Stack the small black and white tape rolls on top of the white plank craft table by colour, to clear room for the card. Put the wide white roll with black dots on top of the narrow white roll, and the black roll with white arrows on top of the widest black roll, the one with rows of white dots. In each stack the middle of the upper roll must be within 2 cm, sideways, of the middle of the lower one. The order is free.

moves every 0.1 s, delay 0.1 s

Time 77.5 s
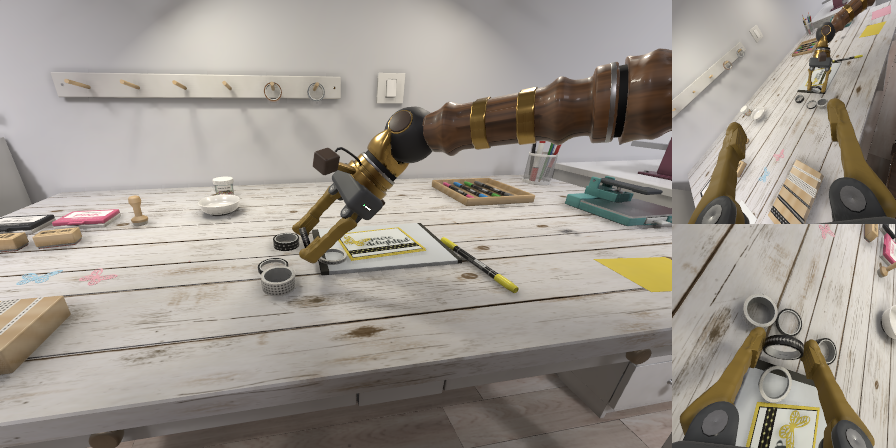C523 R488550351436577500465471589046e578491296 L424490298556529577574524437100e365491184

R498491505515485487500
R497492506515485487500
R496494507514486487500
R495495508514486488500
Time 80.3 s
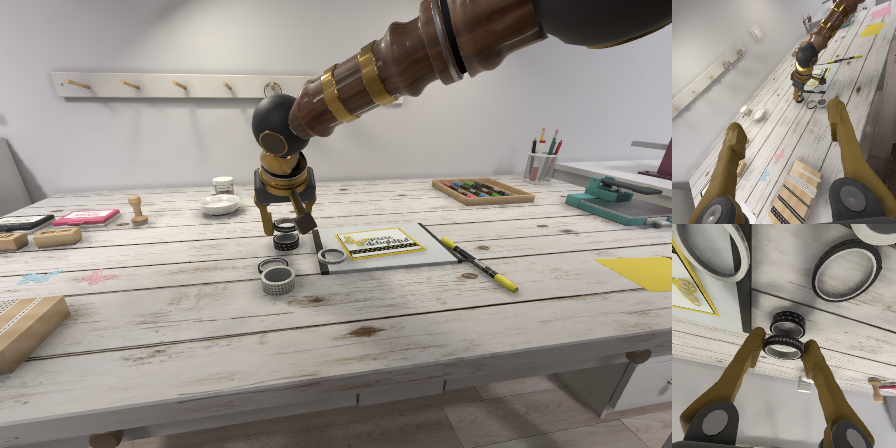C523 R479553372490584554402500481046e542479297 L424490298556529577574524437100e365491184

R499505499
R499510499
R500513499
R501512498
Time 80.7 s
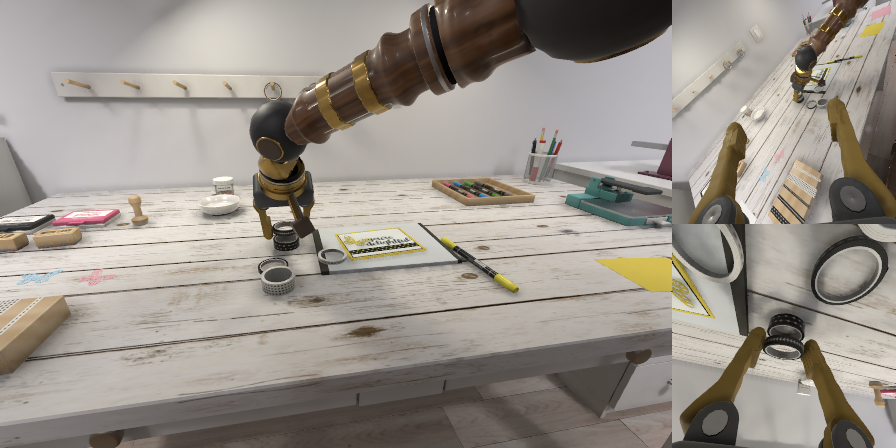C523 R478557373490584554402500481046e539482296 L424490298556529577574524437100e365491184

R501509496500500500515
hold
hold
hold
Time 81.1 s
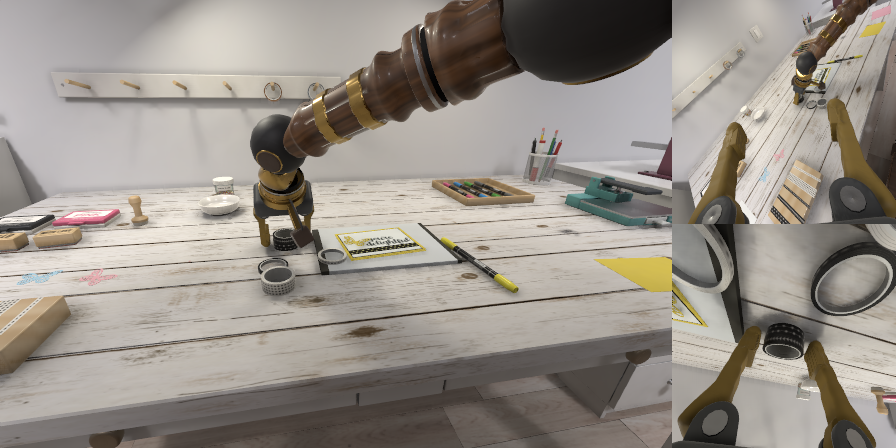C523 R478559373490584553402501481061e538484296 L424490298556529577574524437100e365491184

hold
hold
R502491493501500500500
R503483490502500500500
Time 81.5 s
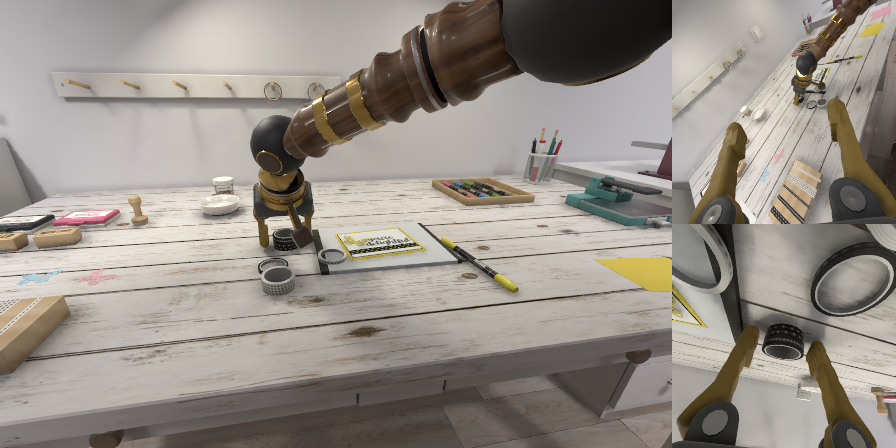C523 R478559373490584553402500481061e538484296 L424490298556529577574524437100e365491184

R503470478503500500500
R504462465503501500500
R505461451503501501500
R506465442503501501505
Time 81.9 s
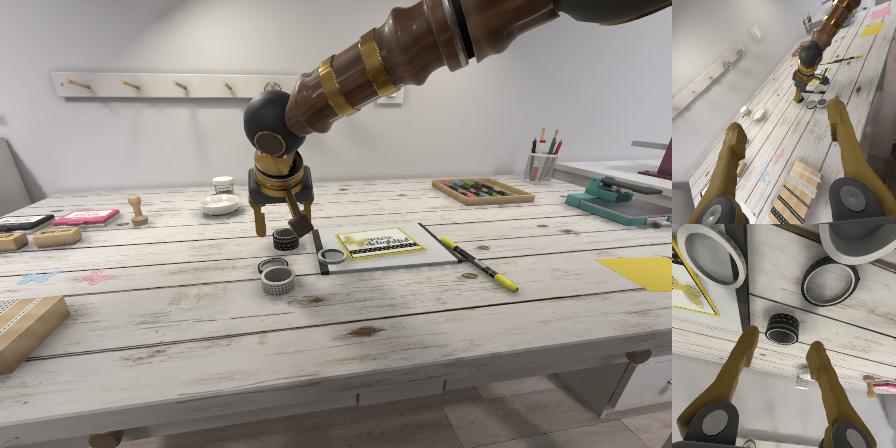C523 R478548364490582557402501482061e546471297 L424490298556529577574524437100e365491184

R507473435503501501500
R506482433503501500500
R505494440503501500500
R504506451503501500500
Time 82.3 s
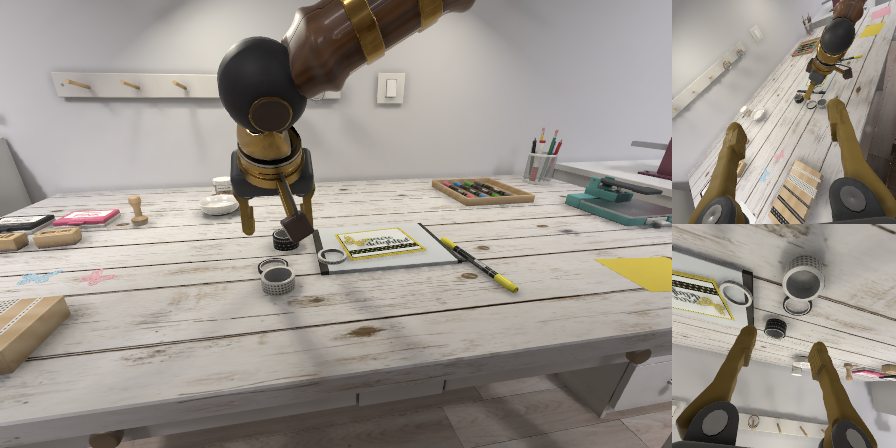C523 R480541341489579561402500483066e551459296 L424490298556529577574524437100e365491184

R503513469
R501515484502500500500
R500510494
R500505498
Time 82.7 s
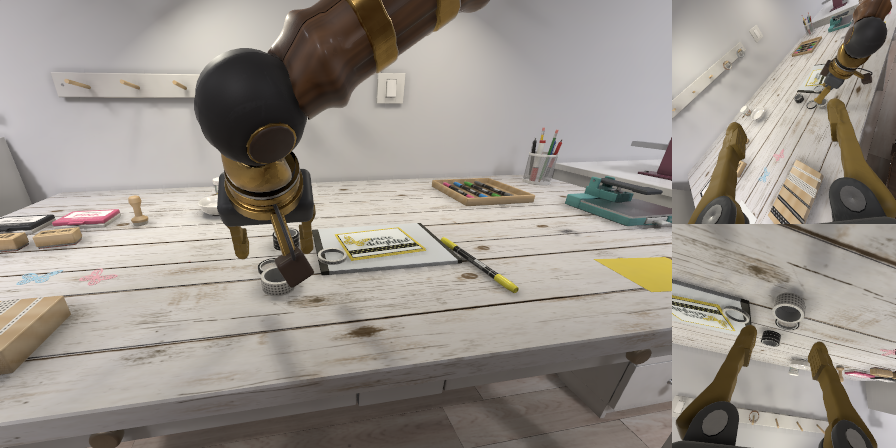C523 R480546336489577562401500483066e550461296 L424490298556529577574524437100e365491184

hold
hold
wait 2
R500503500
R500509502
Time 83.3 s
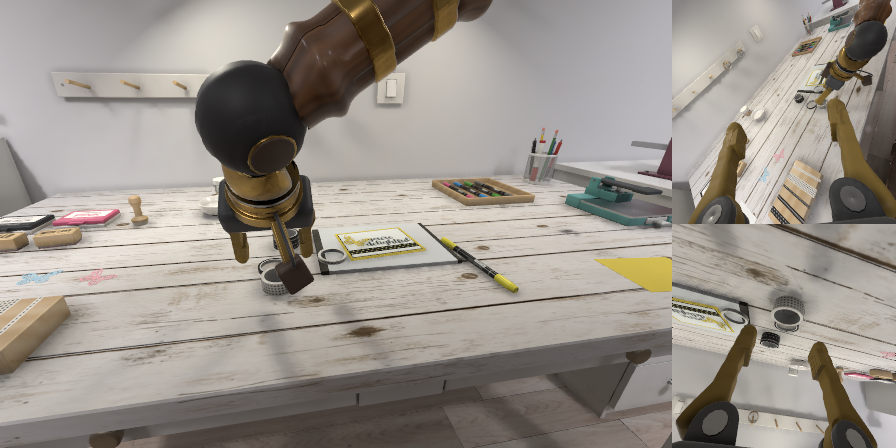C523 R480546336489577563401500483066e550461296 L424490298556529577574524437100e365491184

R500519506499500500500
R499528509
R499529510499501500500
R499526508
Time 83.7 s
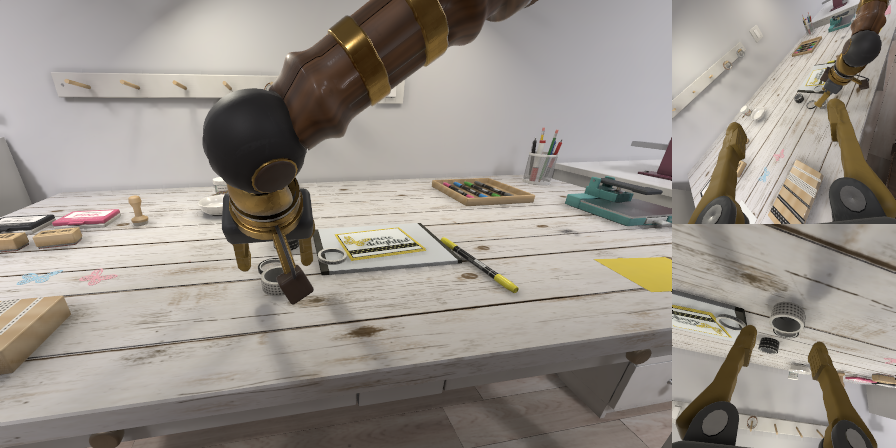C523 R480553339490578562401500483066e548467297 L424490298556529577574524437100e365491184

R500519506
R500512503
R500506501
R501502499
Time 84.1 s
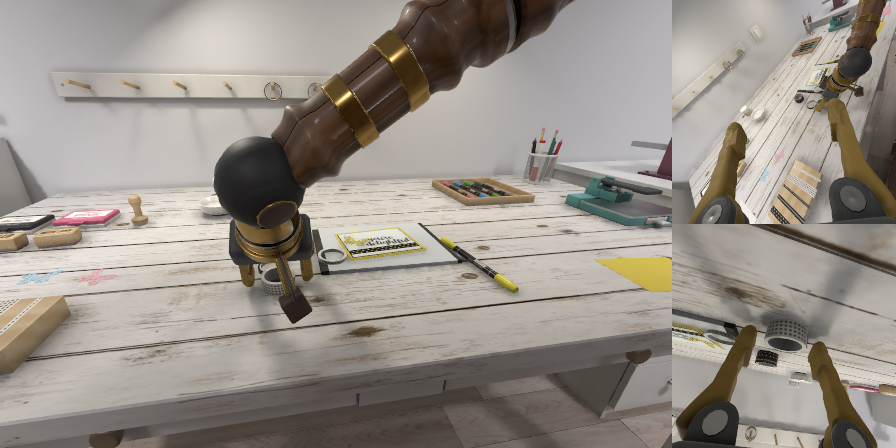C523 R480559342490578562401500484066e546471297 L424490298556529577574524437100e365491184

hold
R501499498500500500478
hold
hold
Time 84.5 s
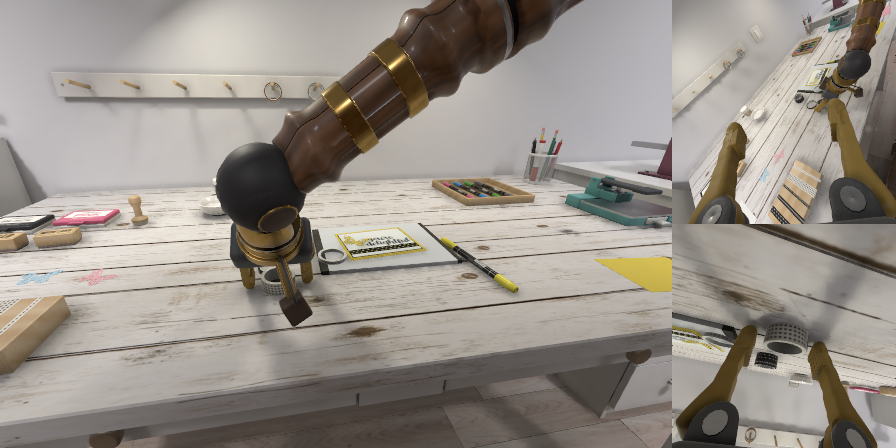C523 R480560342490578562401500484048e546471297 L424490298556529577574524437100e365491184

hold
hold
hold
hold
R501500498
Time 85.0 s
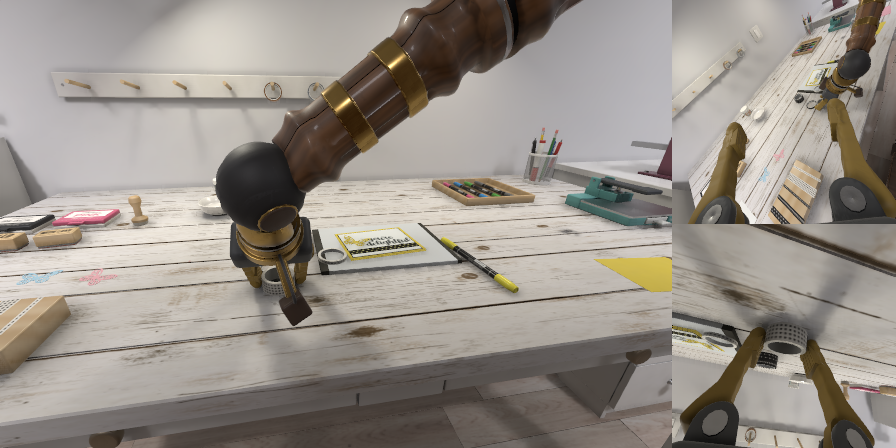C523 R480560342490578562401500484046e546471297 L424490298556529577574524437100e365491184

R501500497
hold
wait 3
R502494496
R503487494
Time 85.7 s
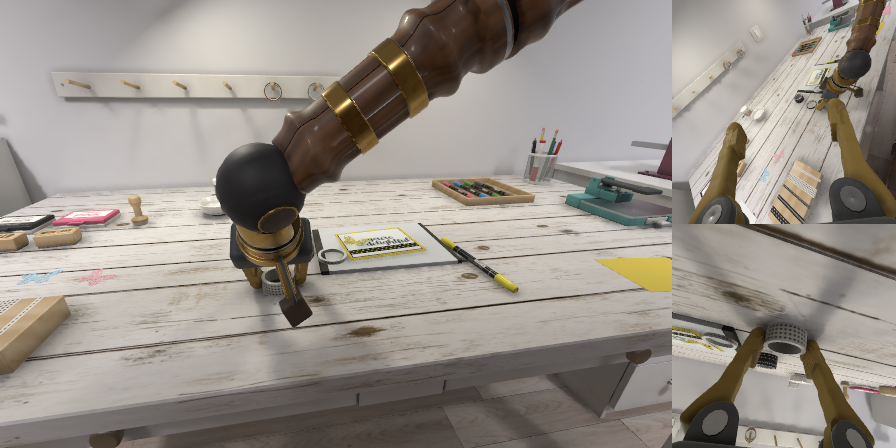C523 R480560341490578562401500483046e546471297 L424490298556529577574524437100e365491184

R506474493
R511464494
R518461505
R525466517
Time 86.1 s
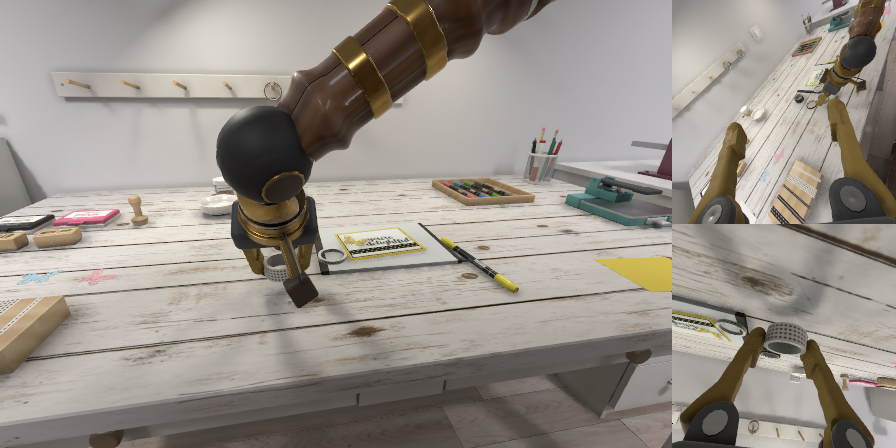C523 R484548341490578562401500483046e551462297 L424490298556529577574524437100e365491184

R530479530e527497502
R531492536499499500500
R530505536
R526514532
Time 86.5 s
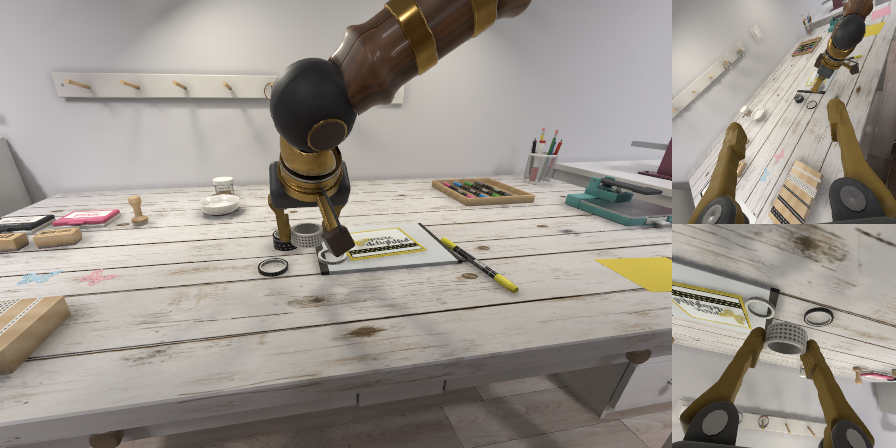C523 R494546353489579561402500483046e560460297 L424490298556529577574524437100e365491184

R519517521
R512515512
R507510504
hold
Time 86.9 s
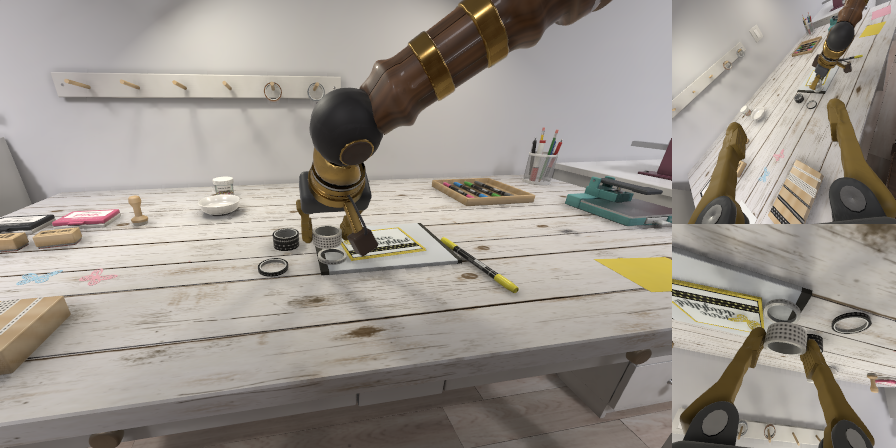C523 R498551358489579561402500483046e563464298 L424490298556529577574524437100e365491184

hold
hold
R503502499
R504505500501500499500
R505510501
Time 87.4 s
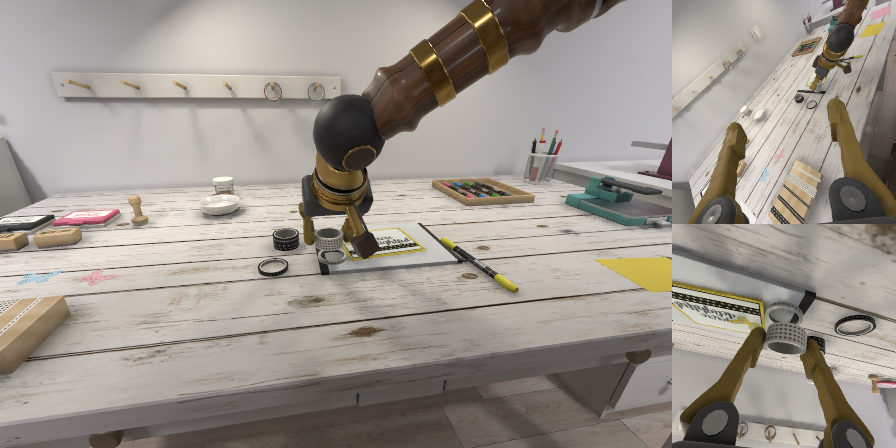C523 R498551359489578561402500483046e563465298 L424490298556529577574524437100e365491184

R504514500
R503513500
R503509499500500500515
R502504498
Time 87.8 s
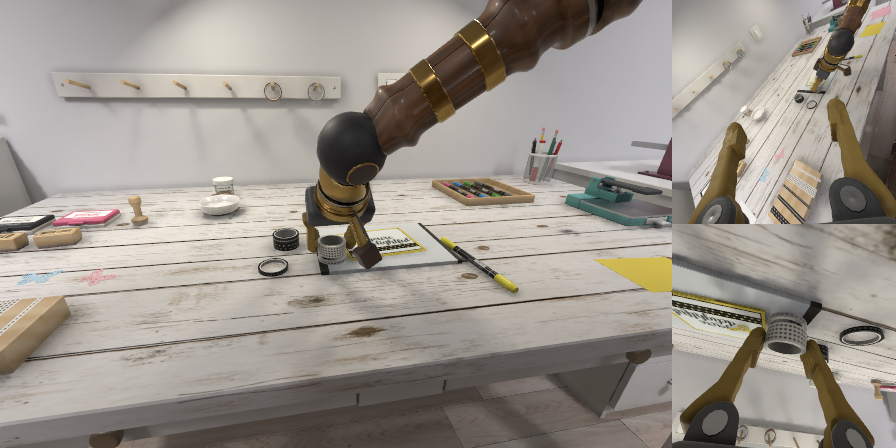C523 R499555360490578562402501483046e562468298 L424490298556529577574524437100e365491184

hold
hold
hold
hold
R501494496
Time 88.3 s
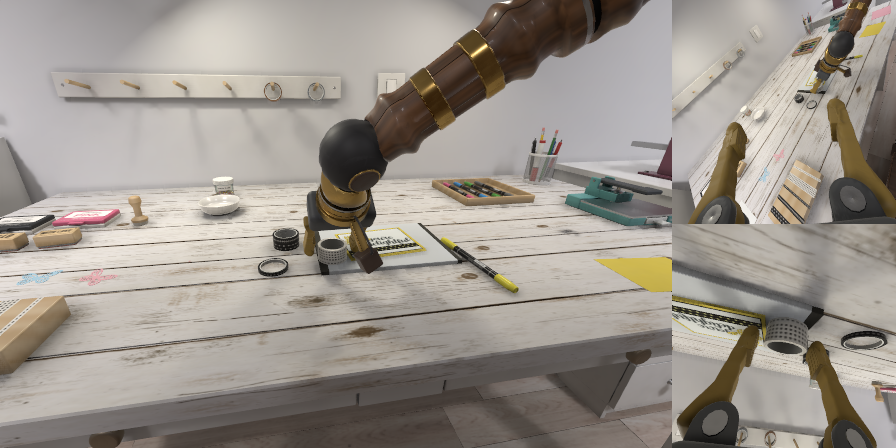C523 R499556359489578562402500482061e563468298 L424490298556529577574524437100e365491184

R502485493
R504470487e505488498
R507457480500500500520e513477495
R512450472e517472493
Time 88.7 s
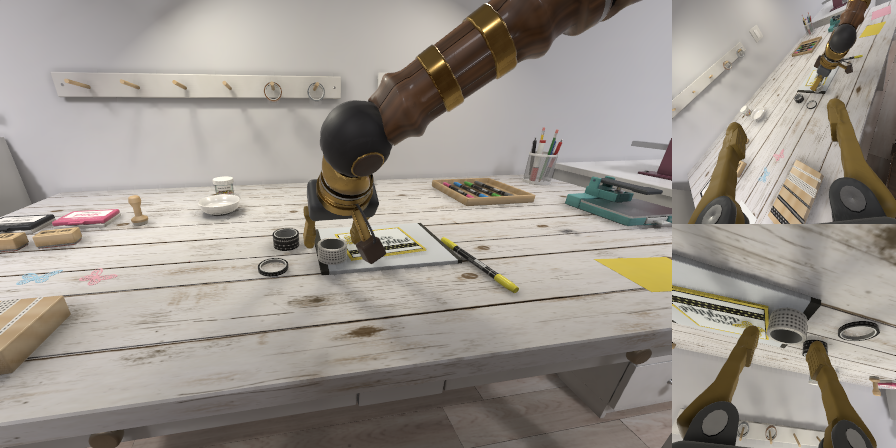C523 R500548356489578562402500482062e566462297 L424490298556529577574524437100e365491184

R516450467500500500538e521469490
R517455466e520471489
R515462469e517478490
R511471476500501499500e511486493
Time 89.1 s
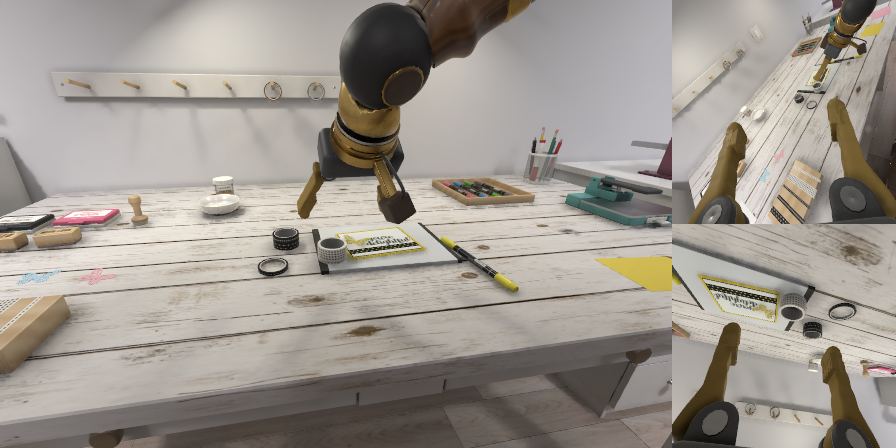C523 R505532346488578562402500482100e575450293 L424490298556529577574524437100e365491184

R507480483
R504489491
R502495495
hold
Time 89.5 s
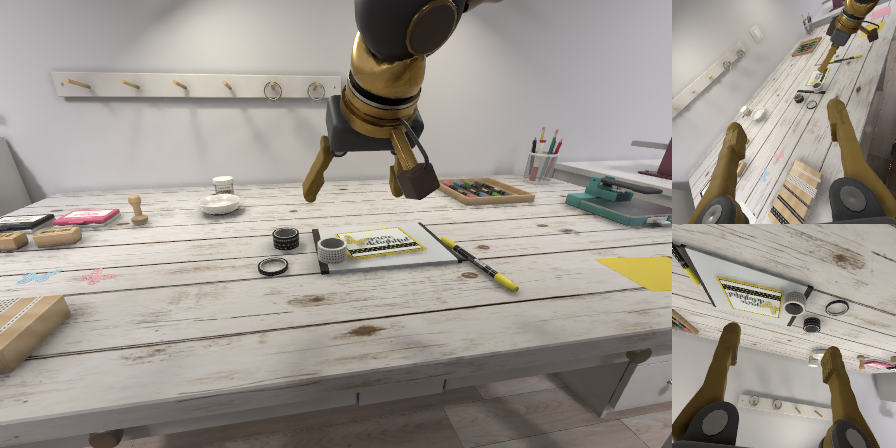C523 R507527342490578562402501483100e577446291 L424490298556529577574524437100e365491184

hold
hold
hold
hold
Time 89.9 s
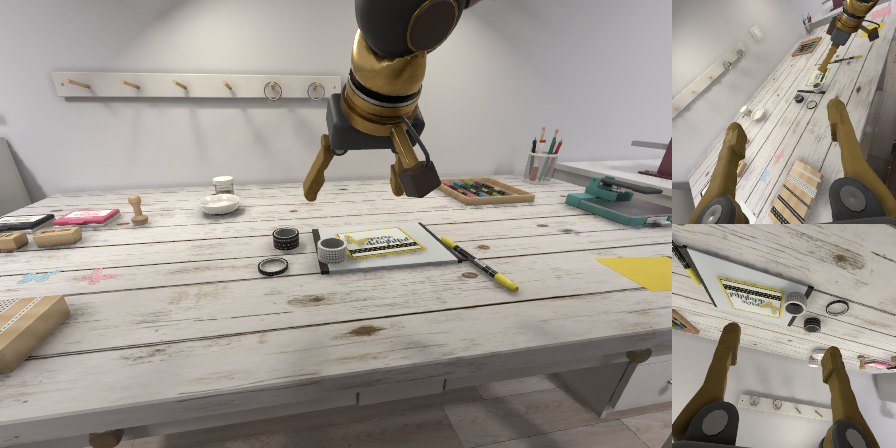C523 R507527342490578562402501483100e577446291 L424490298556529577574524437100e365491184

hold
hold
hold
hold
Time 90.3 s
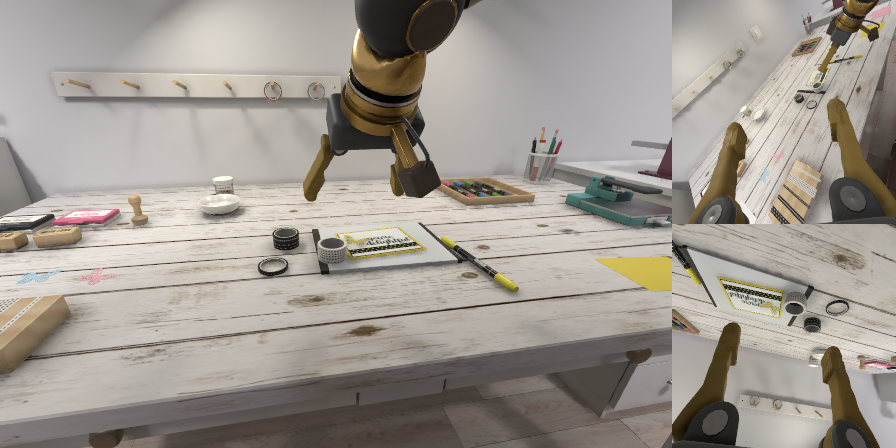C523 R507527342490578562402501483100e577446291 L424490298556529577574524437100e365491184

done
